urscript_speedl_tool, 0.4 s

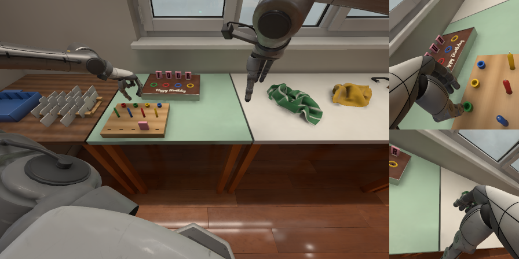R 173 239 398, 0 100 0, 43 0 90, 104, tips 9 -10 133, 25 112 135, 7 113 135, -11 113 131. L -290 394 576, 1 100 1, -68 1 -73, 30, tips 15 -27 134, 26 -74 135, 7 -73 135, -11 -44 71. Base. Camera 486, 0 74 67, 100 0 0

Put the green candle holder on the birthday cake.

speedl(in_tool([0.000, 0.001, 0.000, 0.00, 0.00, 0.00]), a=5) # right
rq_move(0) # right
set_thumb([0.000, 0.000, 0.000]) # right
set_index([0.000, 0.000, 0.000]) # right
set_middle([0.000, 0.000, 0.000]) # right
set_ring([0.000, 0.000, 0.000]) # right
speedl(in_tool([0.001, 0.018, 0.009, 0.01, -0.01, 0.07]), a=5) # left
rq_move(181) # left
set_thumb([0.000, 0.000, 0.000]) # left
set_index([0.000, 0.000, 0.000]) # left
set_middle([0.000, 0.000, 0.000]) # left
set_ring([0.000, 0.000, 0.000]) # left
set_base([0.000, 0.000, 0.000])
